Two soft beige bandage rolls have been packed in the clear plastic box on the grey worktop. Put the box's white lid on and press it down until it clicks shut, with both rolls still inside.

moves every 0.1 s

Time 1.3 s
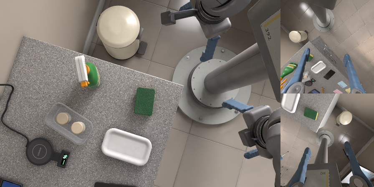C585 R535678308500600500463500593124e513634386 L561680246500600500537500407124e583645171

hold
L495500499500496501500
L488500497501491502500
L476502494502482504500
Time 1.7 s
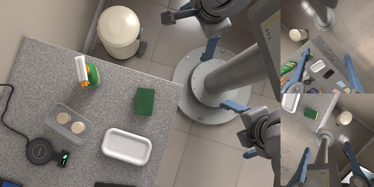C585 R535678308500600500463500593124e513634386 L559680246499600501542501409124e583645171

L466504491503473506500
L457507489504466508500
L452510488505462508500
L450514488507460509500
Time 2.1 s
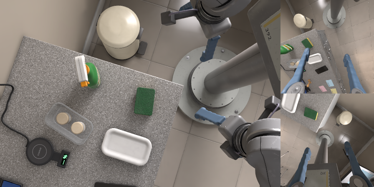C585 R535678308500600500463500593124e513634386 L546682243491600504571509430124e583648170

L449517488508459509500
L450520488509458509500
L450522488510458508500e494533496
L452525488512459508500
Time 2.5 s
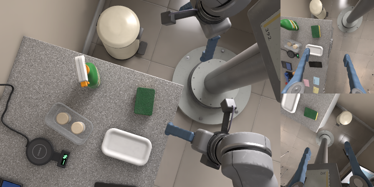C585 R535678308500600500463500593124e513634386 L530689240480598507593521470124e582656169

L453527488513459508500
L454529489514460508500
L455530489515460507500
L456532490516460506500
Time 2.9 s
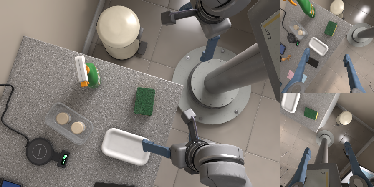C585 R535678308500600500463500593124e513634386 L515698237469595511594529516124e581668168

L458533490517460506500
L459535490518461506500e500547502
L460536490519462506500
L461537490520462505500
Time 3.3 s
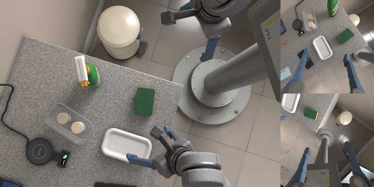C585 R535678308500600500463500593124e513634386 L502709234459590514577525559124e580682169

L463538491521462505500
L465538492521464505500
L468537493521467504500
L474532493519472504500
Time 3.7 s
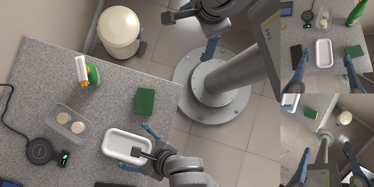C585 R535678308500600500463500593124e513634386 L491721232450585517547510588124e582697171

L479526495515478503500
L487518497510485502500
L492510498
hold
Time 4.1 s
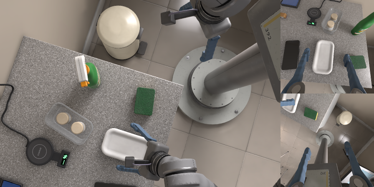C585 R535678308500600500463500593124e513634386 L487726231446582518532500595124e584705173

hold
hold
L499502500
L493512499
L487525498501500500500
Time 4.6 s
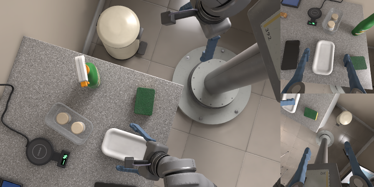C585 R535678308500600500463500593124e513634386 L486727231446582518532500595124e584706174

L487536498e503523510
L490541498501499501500
L495538499
L498531499
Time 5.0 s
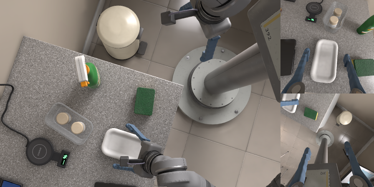C585 R535678308500600500463500593124e513634386 L483739230445582518531499595124e585713176

L499521500
L500514500500500500469
L500508500
L500505500
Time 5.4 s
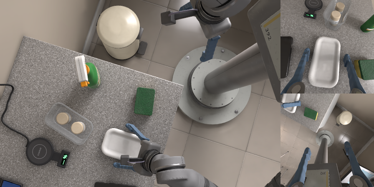C585 R535678308500600500463500593124e513634386 L482744230445582518531499595122e587716177

hold
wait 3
L500501500500500500494
hold
hold
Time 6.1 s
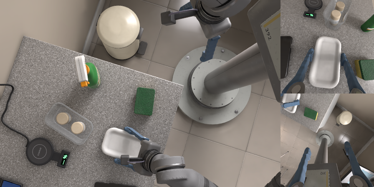C585 R535678308500600500463500593124e513634386 L482745230445582518531499595098e587716177

L500491500
L499479502
L494462506500502500500
L487451511499504500500
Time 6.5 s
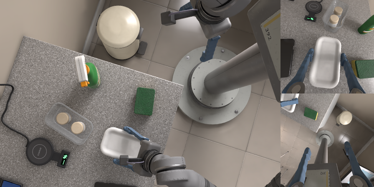C585 R535678308500600500463500593124e513634386 L482738231445582519532499595098e585714177

L474450520500507500500
L461456527500510500500
L450467532500512500500
L443478534500513500500
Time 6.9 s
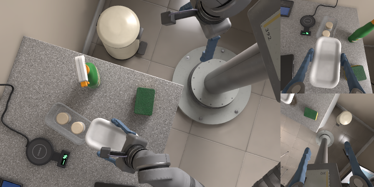C585 R535678308500600500463500593124e513634386 L470725239448582525542499591098e571705182

L442488533500512501500
L445496529500511501500e456489541
L454503523500509501500
L465507518500507501500
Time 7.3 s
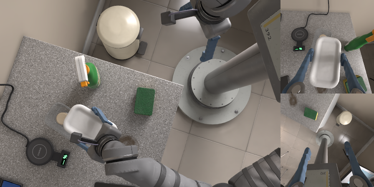C585 R535678308500600500463500593124e513634386 L453723249452582531553499585098e557700195

L478506511
hold
hold
hold
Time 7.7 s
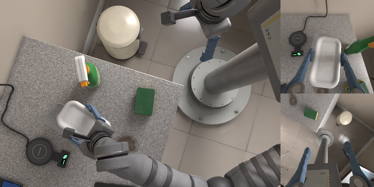C585 R535678308500600500463500593124e513634386 L449725251452582532555499584098e553699199

hold
L484499501498500506500
L469497502496500512500
L462498503495500514500
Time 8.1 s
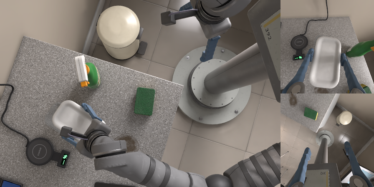C585 R535678308500600500463500593124e513634386 L444724252447579530555505584098e552700201

L466501503495500513500
L478507502496500510500e498505506
L488513500e501504501
L495515500
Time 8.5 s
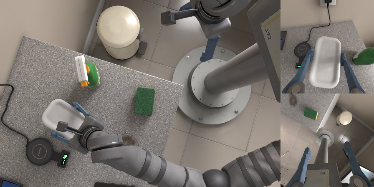C585 R535678308500600500463500593124e513634386 L437726252439574527554514583098e551701204

L497513501
L495510503
L493506504
L493505504499499498500
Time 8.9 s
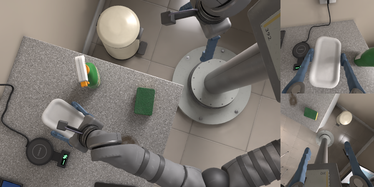C585 R535678308500600500463500593124e513634386 L435730253439574527554514583098e551702205

L495505503498499496500
L497507502496499493500
L498508499495499491500
L498507497
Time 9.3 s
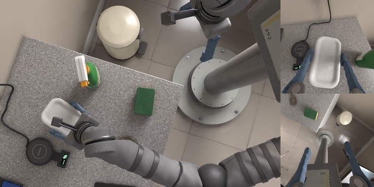C585 R535678308500600500463500593124e513634386 L434732254444579524554513583098e548699209

L497503494497500496500
L496502493
L496500493500500499500
L497501495502500498500
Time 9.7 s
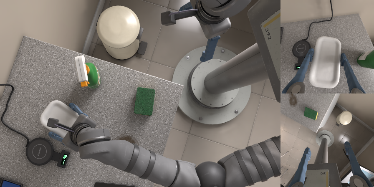C585 R535678308500600500463500593124e513634386 L433733252446581523554513583098e546696210

L498502496505500497500
L499503497507500495500
L499504499508500495500
L500503500507500496500
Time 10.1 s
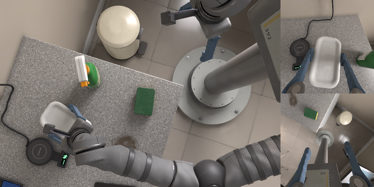C585 R535678308500600500463500593124e513634386 L433733251450582528555505584098e545695212

L500503500506500497500
hold
hold
hold
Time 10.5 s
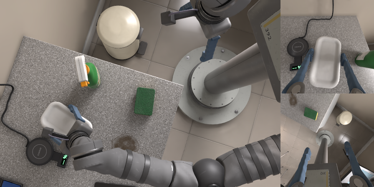C585 R535678308500600500463500593124e513634386 L433734251452582532555500584098e545695213

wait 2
L500503500
L500506500
L500508500
L500511500
L500514500
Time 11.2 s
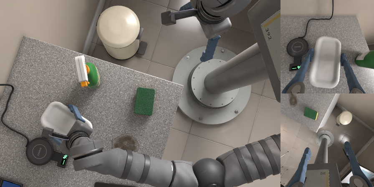C585 R535678308500600500463500593124e513634386 L433734251452581532555500584098e545695213

L500516500
L500517500
L500518500
L500519500
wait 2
L500511500500500499520
L500504500500500499526
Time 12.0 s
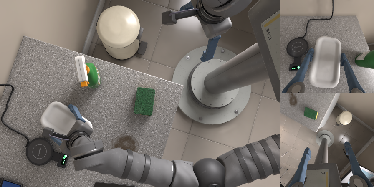C585 R535678309500600500463500593124e513634386 L433735251451581532555500584098e545695213

L500503500
hold
hold
L500498500
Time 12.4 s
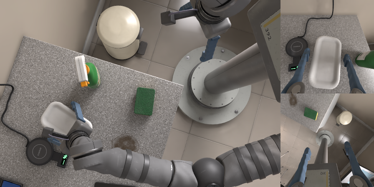C585 R535678309500600500463500593124e513634386 L433736251452582532555499584124e545695213

hold
L500498500
L501488499
L503476498
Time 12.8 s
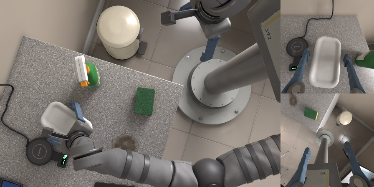C585 R535678308500600500463500593124e513634386 L433734251452582532555499584124e545695213

L508461495
L514449492
L520444487
L524443485
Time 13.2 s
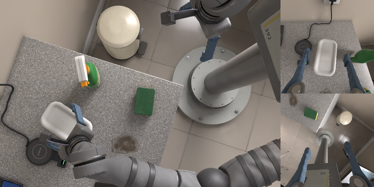C585 R535678308500600500463500593124e513634386 L437718248452582532555500584124e546689207

L524451485
L521460488e509485481
L514475492
L508487496
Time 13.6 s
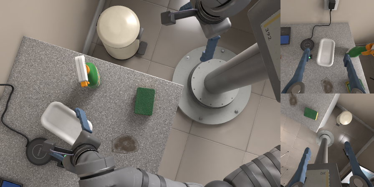C585 R535678308500600500463500593124e513634386 L443706244452582532555500584124e549683200

hold
hold
hold
hold
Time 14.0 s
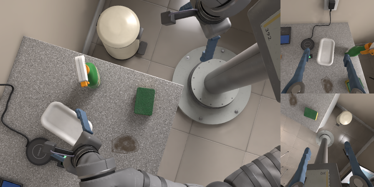C585 R535678308500600500463500593124e513634386 L444706244452582532555500584124e549683200

hold
hold
hold
hold
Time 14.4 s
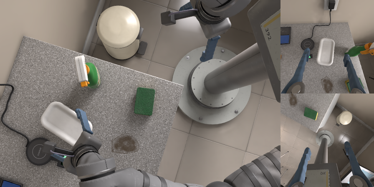C585 R535678308500600500463500593124e513634386 L444706244452582532555499584124e549683200

hold
hold
hold
hold
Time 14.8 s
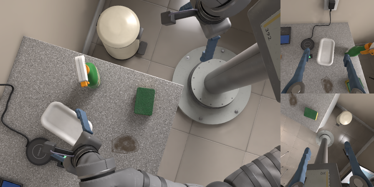C585 R535678308500600500463500593124e513634386 L444706244452582532555499584124e549683200

done
